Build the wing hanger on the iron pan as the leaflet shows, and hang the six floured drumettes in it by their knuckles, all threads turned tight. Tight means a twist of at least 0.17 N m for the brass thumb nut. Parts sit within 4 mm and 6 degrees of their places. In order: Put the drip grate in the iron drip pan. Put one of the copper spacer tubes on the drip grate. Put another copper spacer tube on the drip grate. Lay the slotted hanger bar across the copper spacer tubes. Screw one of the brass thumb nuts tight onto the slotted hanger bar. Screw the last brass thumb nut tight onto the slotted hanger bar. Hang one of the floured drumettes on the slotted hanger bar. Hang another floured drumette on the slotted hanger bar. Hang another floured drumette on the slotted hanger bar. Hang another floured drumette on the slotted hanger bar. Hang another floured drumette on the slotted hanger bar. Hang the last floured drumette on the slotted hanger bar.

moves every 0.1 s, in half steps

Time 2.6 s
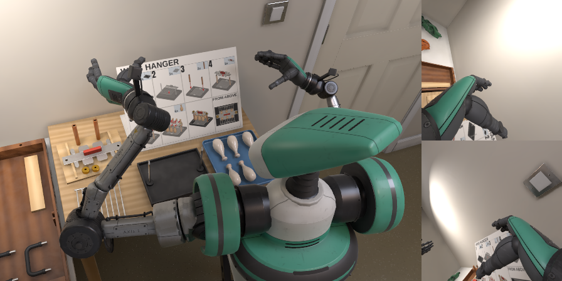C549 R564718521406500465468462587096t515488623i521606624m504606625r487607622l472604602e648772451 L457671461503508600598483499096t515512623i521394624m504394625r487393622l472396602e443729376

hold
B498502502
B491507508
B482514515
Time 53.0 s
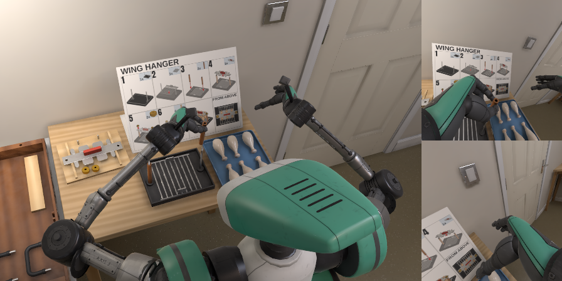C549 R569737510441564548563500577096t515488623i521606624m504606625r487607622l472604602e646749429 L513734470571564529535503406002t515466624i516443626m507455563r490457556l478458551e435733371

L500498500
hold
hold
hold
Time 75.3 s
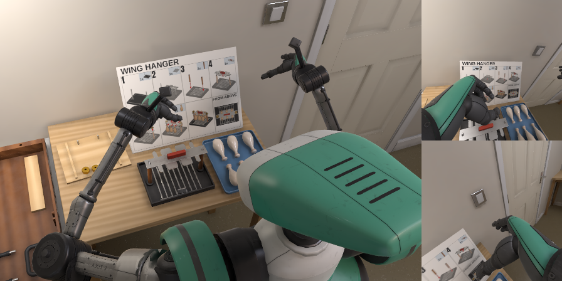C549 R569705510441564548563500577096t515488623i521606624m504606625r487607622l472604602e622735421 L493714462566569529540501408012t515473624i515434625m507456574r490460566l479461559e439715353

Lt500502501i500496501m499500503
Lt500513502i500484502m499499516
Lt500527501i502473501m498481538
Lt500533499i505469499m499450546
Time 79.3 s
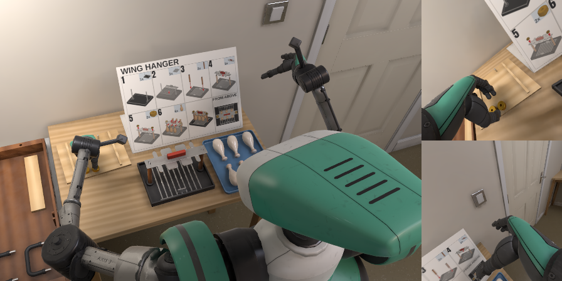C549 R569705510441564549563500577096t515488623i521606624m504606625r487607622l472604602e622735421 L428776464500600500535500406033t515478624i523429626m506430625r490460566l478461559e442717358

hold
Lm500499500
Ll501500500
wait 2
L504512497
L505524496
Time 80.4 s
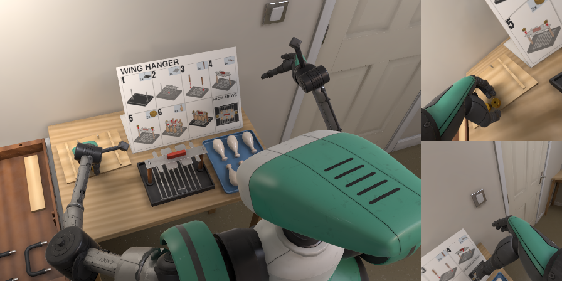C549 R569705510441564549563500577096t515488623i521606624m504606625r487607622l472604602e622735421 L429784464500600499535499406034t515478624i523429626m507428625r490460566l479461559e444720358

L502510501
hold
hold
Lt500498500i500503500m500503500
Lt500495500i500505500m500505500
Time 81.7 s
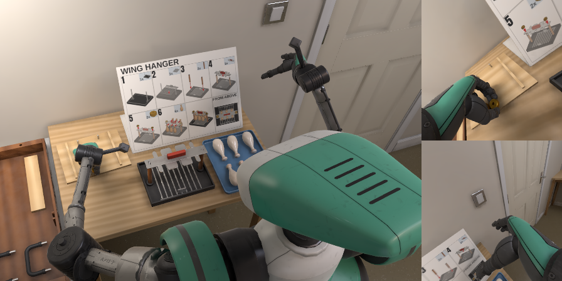C549 R569705510440564549563500577096t515488623i521606624m504606625r487607622l472604602e622735421 L429785464500600500535500406018t515471624i524439625m506437625r490460566l479461559e444720358

Lt501489497l501500497
Li499506498m500506498r500500497
Lt501490497i499507498r500500497l501499498
Ll500500498
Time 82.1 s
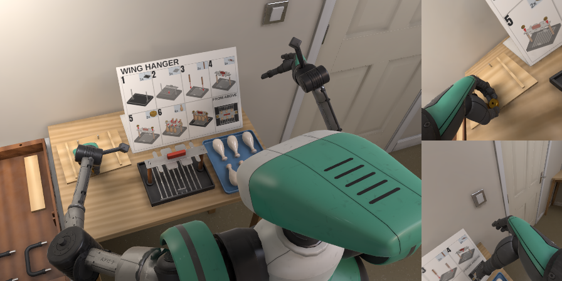C549 R569705510440564549563500577096t515488623i521606624m504606625r487607622l472604602e622735421 L429785464500600500535500406017t515470624i524439625m506437625r490460562l479461556e444720358

Li499506499r500500497l500500498
Ll500500498
Lr500499497l500499498
hold
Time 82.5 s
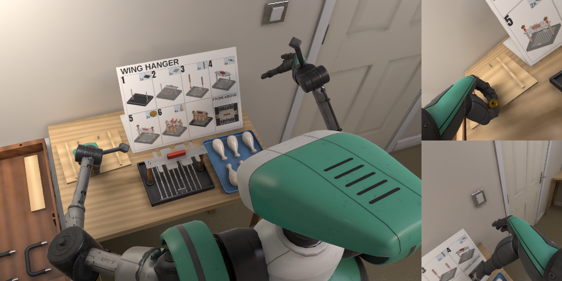C549 R569705510441564549563500577096t515488623i521606624m504606625r487607622l472604602e622735421 L429785464500600500535500406017t515470624i524440626m506437625r490460559l478460553e444720358

hold
L501478498i499506498r500499498l500499498
L506456497
L530438491
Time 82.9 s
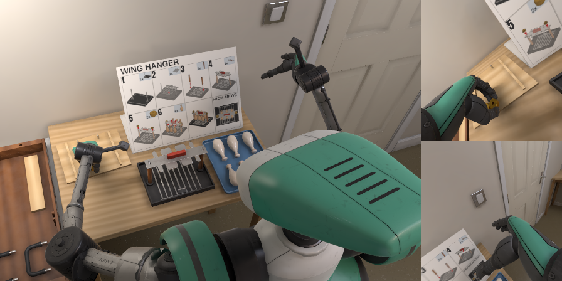C549 R569705510441564549563500577096t515488623i521606624m504606625r487607622l472604602e622735421 L429781464500600500535500406016t515470624i524440626m506437625r490459557l478459551e443719357

L558434486r500498499l500499500
L578432481e482482479
L587432478e485482485
L591432479e490486493
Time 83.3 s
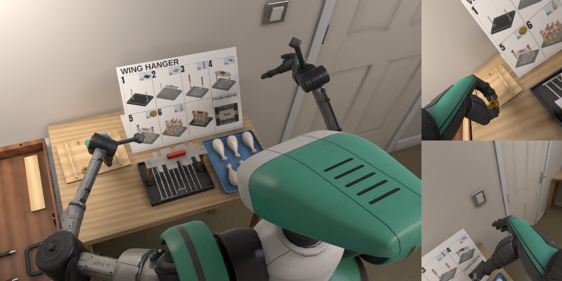C549 R569705510440564549563500577096t515488623i521606624m504606625r487607622l472604602e622735421 L443768460500600500535500406016t515470624i524440626m506438625r490457556l478458551e440716353

L593432480e496490500
L591432479
L591434479
L588438479
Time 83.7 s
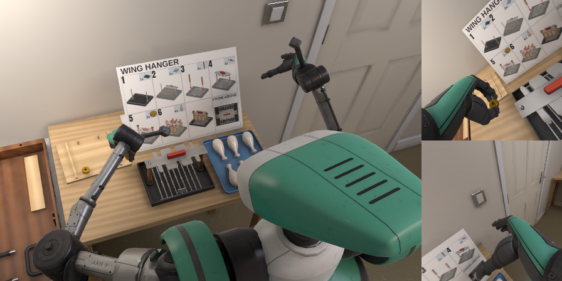C549 R569705510440564549563500577096t515488623i521606624m504606625r487607622l472604602e622735421 L461755456500600500536500407016t515470624i524440626m506438625r490457556l478458551e439714354

L583448481
L559480487
L533510493
L511520497
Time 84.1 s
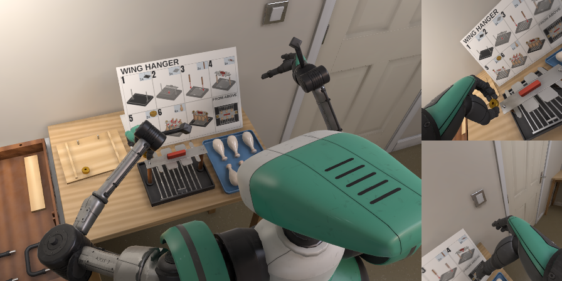C549 R569705510440564549563500577096t515488623i521606624m504606625r487607622l472604602e622735421 L474750454500600500535500407016t515470624i524440626m506438625r490457556l478458551e441715357

hold
hold
hold
hold
L504508500
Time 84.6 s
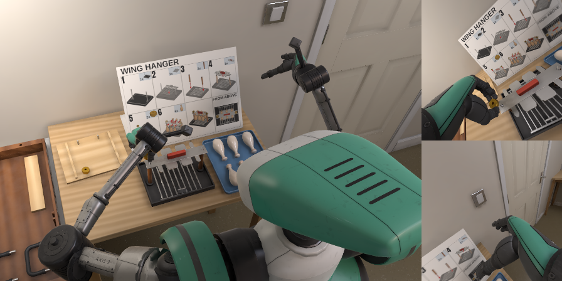C549 R569705510440564549563500577096t515488623i521606624m504606625r487607622l472604602e622735421 L474751453500600499535499406016t515470624i524440626m506438625r490457556l478458551e441716357

L509518500
L507518499
L502510501
L500506500
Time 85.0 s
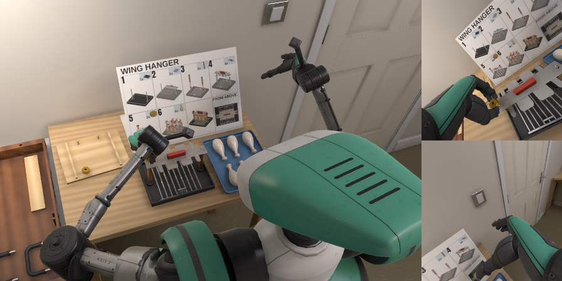C549 R569705510441564549563500577096t515488623i521606624m504606625r487607622l472604602e622735421 L475754454500600500535499406016t515470624i524440626m506438625r490457556l478458551e441717357

L500506500
L500508500
L500512500
L501512498
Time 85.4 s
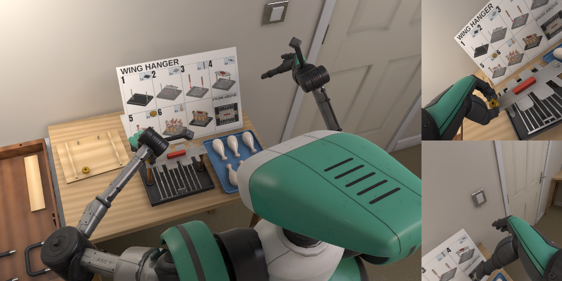C549 R569705510440564549563500577096t515488623i521606624m504606625r487607622l472604602e622735421 L475756454500600500535500406016t515470624i524440626m506438625r490457556l478458551e442717357

L499512497
hold
L498510499
hold
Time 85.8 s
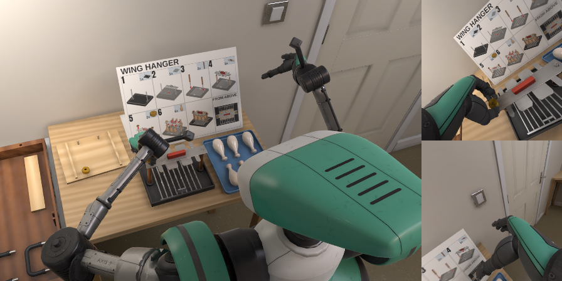C549 R569705510440564549563500577096t515488623i521606624m504606625r487607622l472604602e622735421 L475756454500600500535500406016t515470624i524440625m506438625r490457556l478458551e442718356

hold
hold
L498496499
L498488499
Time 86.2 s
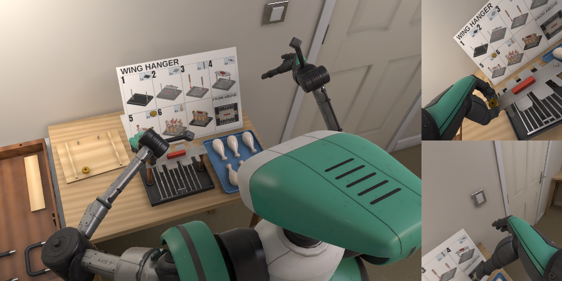C549 R569705510440564549563500577096t515488623i521606624m504606625r487607622l472604602e622735421 L475756454500600500535500406016t516470624i524440625m506438625r490457556l478458551e442718357

L498488499
hold
hold
hold
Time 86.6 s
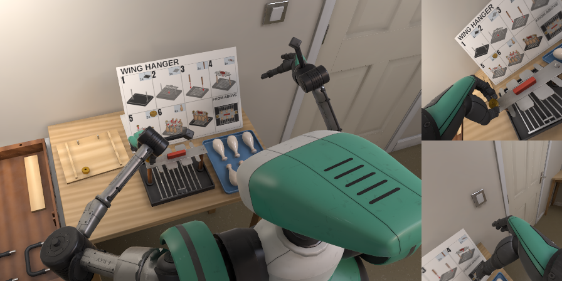C549 R569705510440564549563500577096t515488623i521606624m504606625r487607622l472604602e622735421 L475755453500600500535499406016t515470624i524440625m506438625r490457556l478458551e442717357

L500498500
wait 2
L500498500
L499498502
L497502501
L497508501
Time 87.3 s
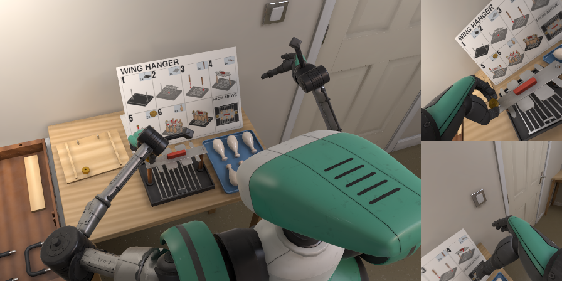C549 R569705510440564549563500577096t515488623i521606624m504606625r487607622l472604602e622735421 L475754454500600500535499406016t515470624i524440625m506438625r490457556l478458551e442717357

L500512500
L500512500
L500512500
L500510500e498496499
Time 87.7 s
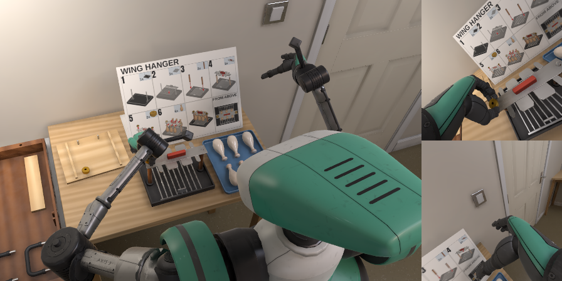C549 R569705510440564549563500577096t515488623i521606624m504606625r487607622l472604602e622735421 L475757454500600499535499406016t516470624i524440625m506438625r490457556l478458551e442718356

hold
hold
hold
hold
hold
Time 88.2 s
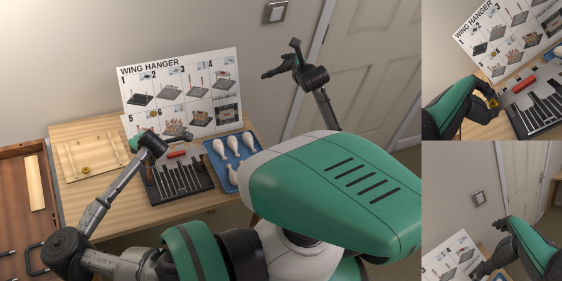C549 R569705510441564549563500577096t515488623i521606624m504606625r487607622l472604602e622735421 L475758454500600499535499406016t515470624i524440625m506438625r490457556l478458551e442717356

L498500499500540500500t501487497i499507497m500506498
L496500498499580502500
L496500495500602500500t501486497
L495500497500604500500
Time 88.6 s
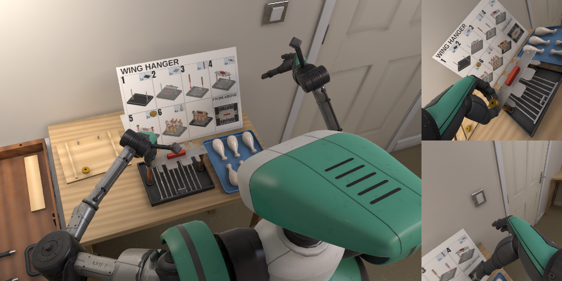C549 R569705510440564549563500577096t515488623i521606624m504606625r487607622l472604602e622735421 L475758453500600499484499401016t516469624i524440625m506437625r490457556l478458551e439714352

R500500500 L496502500501606498500t500488497
L497502501501606498500t500489497
L497502501501606498500t499490497i498507498m500506498
L497502501500606500500t499491497m500505498
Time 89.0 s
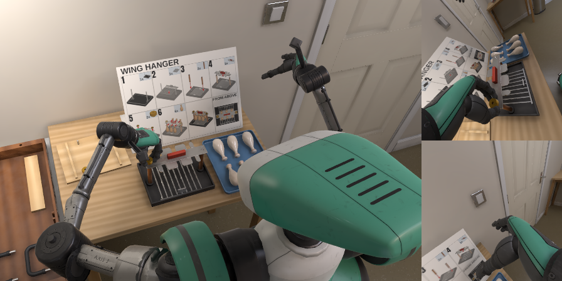C549 R569705510440564549563500577096t515488623i521606624m504606625r487607622l472604602e622735421 L474758453499600500423499436016t516470624i524440625m507438625r490457556l478458551e440713357

L497502501500606500500t499492498i498506498
L499502502500606500500
L500502500500606500500t499490497i499507498
L500502500500606500500t499488497i499508498m500506498
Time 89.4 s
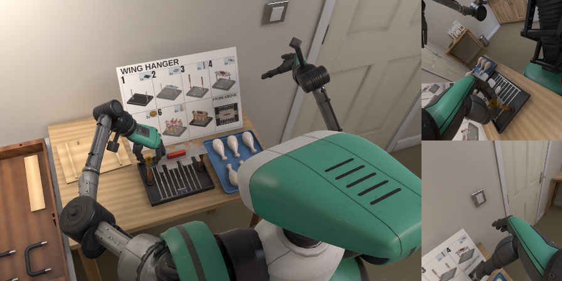C549 R569705510441564549563500577096t515488623i521606624m504606625r487607622l472604602e622735421 L474758453499600501400499503016t516470624i523440625m507438625r490457556l478458551e449711373

L502502501498606499500
L502500501497600501500
L504500502499566502500i499507498
Lt499490497i499506498m499504498
